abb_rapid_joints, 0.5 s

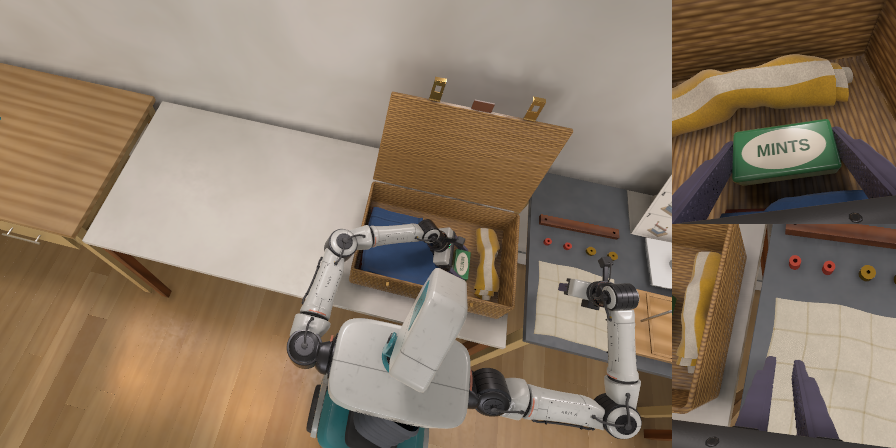R joints 140 91 -109 107 -89 98 17, 413 -492 216, 38 -1 -93, -2 -100 0, 20. L joints 90 -2 -104 64 -59 42 -39, 495 -216 38, -2 -66 -75, -100 3 0, 109. Torso joints 256. Base. Camera -113 155 1412, 43 7 -90, 21 -98 3
T_ROB_R: MoveAbsJ [139.6,91.3,-109.0,107.0,-88.6,98.4,17.2], vmax, fine, tool0;
T_ROB_R: g_MoveTo 19.8;
T_ROB_L: MoveAbsJ [90.0,-1.7,-103.7,64.4,-58.7,42.4,-39.4], vmax, fine, tool0;
T_ROB_L: g_MoveTo 109.5;
Set_torso [256.2];
Set_base [0.0,0.0,0.0];

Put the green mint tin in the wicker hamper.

T_ROB_R: MoveAbsJ [139.6,91.4,-109.0,107.0,-88.6,98.3,17.2], vmax, fine, tool0;
T_ROB_L: MoveAbsJ [89.0,-2.6,-104.0,63.2,-59.0,42.0,-39.8], vmax, fine, tool0;
T_ROB_L: g_MoveTo 104.6;
